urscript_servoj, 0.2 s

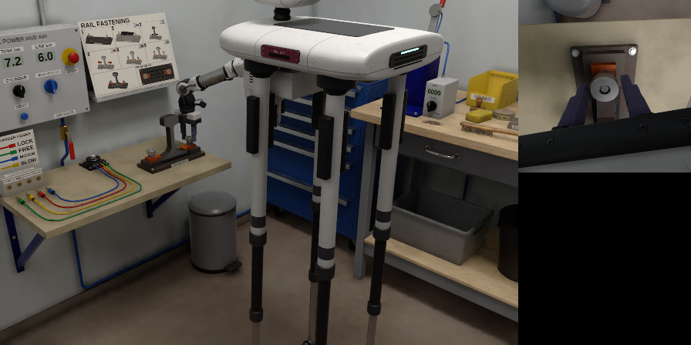R joints 49 106 -116 85 -70 67 107, 805 -119 81, 0 0 -100, -98 -19 0, 44. Torso joints 592. Base. Camera -923 1227 880, 64 -66 -41, -72 -70 0
servoj([0.8594, 1.8485, -2.0265, 1.4795, -1.2263, 1.1651, 1.8614])
rq_move(152)
set_torso([0.592])
set_base([0.000, 0.000, 0.0000])

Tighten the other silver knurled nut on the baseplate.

servoj([0.8740, 1.8198, -1.9877, 1.4808, -1.2666, 1.1942, 1.4196])
